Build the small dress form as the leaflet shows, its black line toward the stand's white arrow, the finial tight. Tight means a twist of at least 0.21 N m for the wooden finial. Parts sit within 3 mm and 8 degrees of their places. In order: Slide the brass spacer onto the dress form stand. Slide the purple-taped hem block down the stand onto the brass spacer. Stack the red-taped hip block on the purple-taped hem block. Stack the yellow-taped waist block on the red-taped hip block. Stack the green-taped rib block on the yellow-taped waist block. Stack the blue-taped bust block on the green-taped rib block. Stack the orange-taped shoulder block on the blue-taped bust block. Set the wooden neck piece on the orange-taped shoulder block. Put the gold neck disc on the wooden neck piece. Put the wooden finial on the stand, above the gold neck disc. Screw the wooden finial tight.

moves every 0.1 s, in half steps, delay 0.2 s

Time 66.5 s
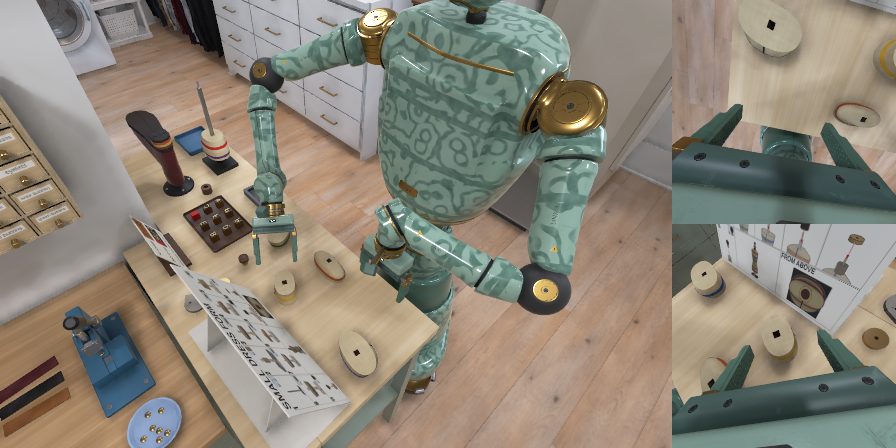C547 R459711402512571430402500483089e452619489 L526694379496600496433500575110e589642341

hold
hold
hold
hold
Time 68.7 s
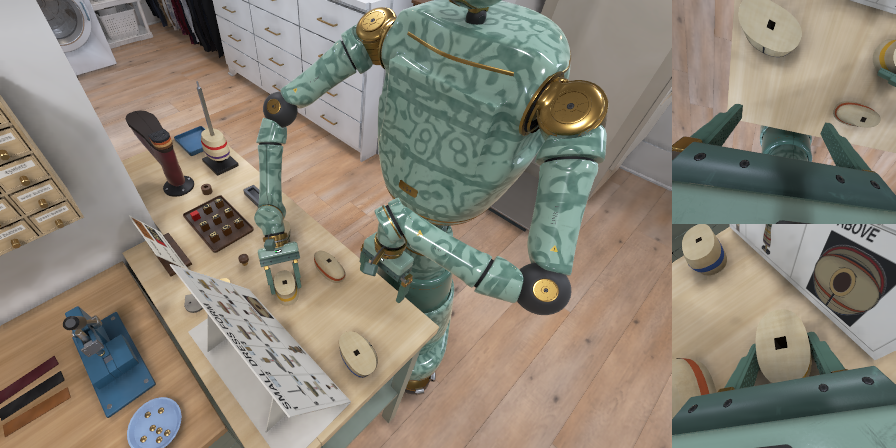C547 R463727395519571432404500473063e460633478 L526694379496600496433500575110e589642341

R471428543497530500500
R458432566496542499500
R449440580496550499500
R445450589497552500500
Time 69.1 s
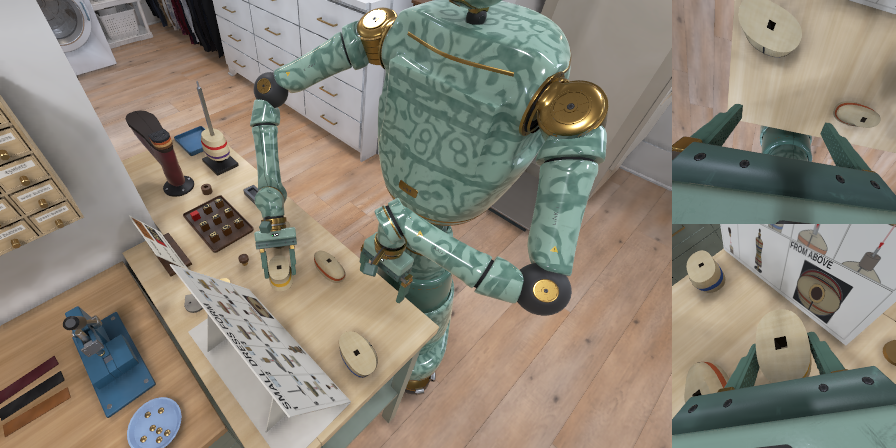C547 R457713403505570429400500493063e454623493 L526694379496600496433500575110e589642341

R443454590497554500500
R444458593497556500500
R443458598497556500500
R444460599499556502500
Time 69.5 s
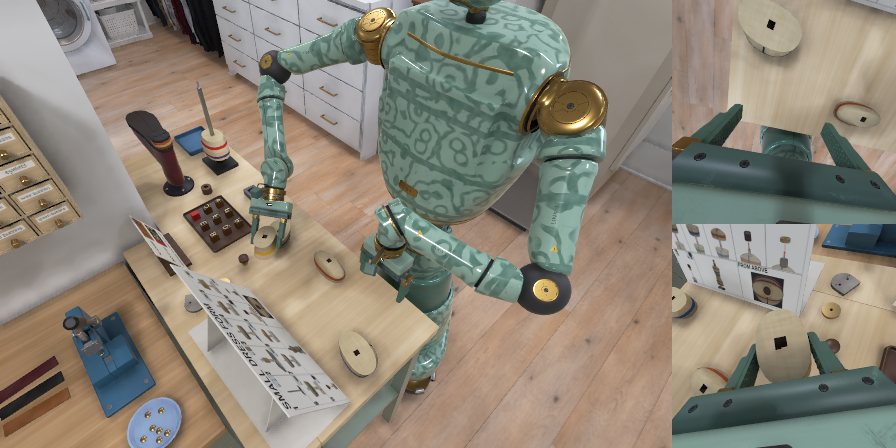C547 R445703422477569431405500532063e457620516 L526694379496600496433500575110e589642341

R444462599499556502500
R446462600500558500500
R446462603500558500500
R447462601500558500500
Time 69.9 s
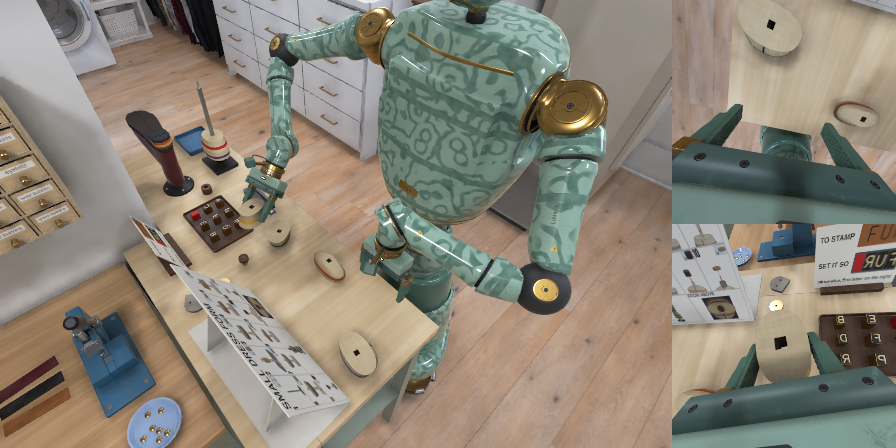C547 R433695444451568446426500567063e462614531 L526694379496600496433500575110e589642341

R449462603500558500500
R451464604500558500500
R451464607500558500500
R451462607501558498500
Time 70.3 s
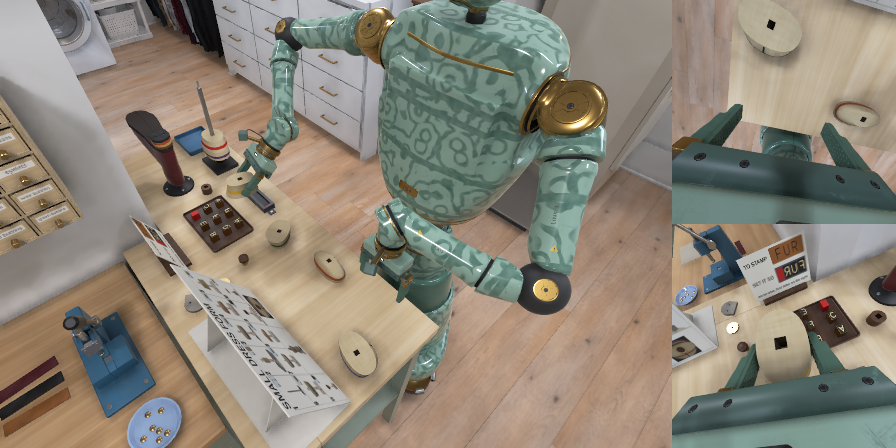C547 R423687466433568470460501592063e466606540 L526694379496600496433500575110e589642341

R454462606501558498500
R455462605501558498500
R457462606501558498500
R457460606501558498500
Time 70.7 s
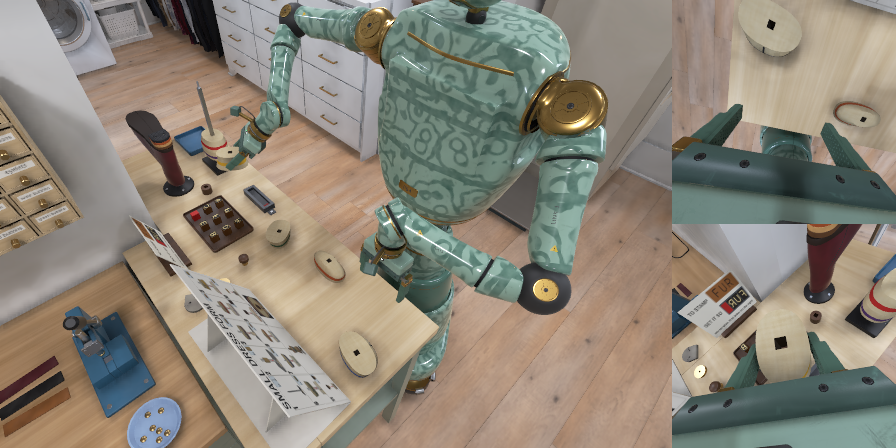C547 R413678488427569500501501600063e469599545 L526694379496600496433500575110e589642341

R458460604501558498500
R459458603500556497500
R459454600500556497500
R462448593498556499500
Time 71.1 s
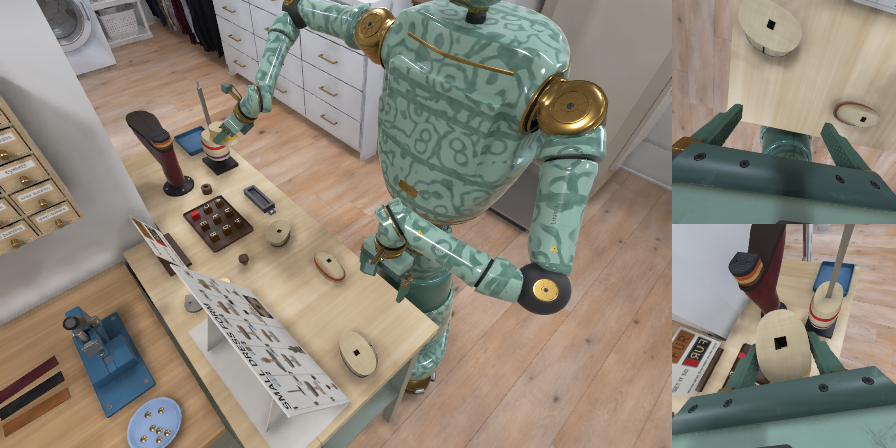C547 R404670510434570529541501591063e472594547 L526694379496600496433500575110e589642341

R468446582500552500500
R475450560500540500500
R484458536501528498500
R495474516500516500500
